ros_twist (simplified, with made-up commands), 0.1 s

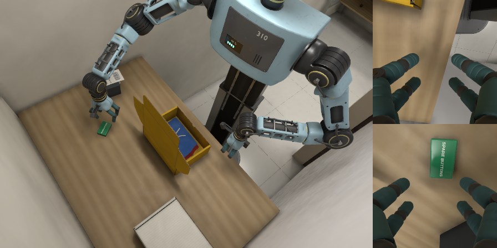R 446 -381 84, -3 7 -100, 46 -88 -8, 63, tips 18 -40 131, 19 40 132, -19 40 132, -19 -39 131. L 206 146 124, 0 0 -100, -100 2 0, 40, tips 19 29 131, 19 -28 131, -19 -28 131, -19 28 131. Base. Camera 773 209 1129, -45 -24 -86, -64 76 12

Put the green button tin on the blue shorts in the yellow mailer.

right_twist: {linear: {x: 0.026, y: 0.007, z: -0.002}, angular: {x: -0.06, y: -0.02, z: -0.06}}
right_gripper: {position: 0.063}
right_thumb: {thumb_x: 0.000, thumb_y: 0.000, thumb_z: 0.000}
right_index: {index_x: 0.000, index_y: 0.000, index_z: 0.000}
right_middle: {middle_x: 0.000, middle_y: 0.000, middle_z: 0.000}
right_ring: {ring_x: 0.000, ring_y: 0.000, ring_z: 0.000}
left_twist: {linear: {x: 0.001, y: 0.003, z: -0.001}, angular: {x: 0.00, y: 0.00, z: 0.00}}
left_gripper: {position: 0.040}
left_thumb: {thumb_x: 0.000, thumb_y: 0.000, thumb_z: 0.000}
left_index: {index_x: 0.000, index_y: 0.000, index_z: 0.000}
left_middle: {middle_x: 0.000, middle_y: 0.000, middle_z: 0.000}
left_ring: {ring_x: 0.000, ring_y: 0.000, ring_z: 0.000}
cmd_vel: {linear: {x: 0.000, y: 0.000}, angular: {z: 0.00}}
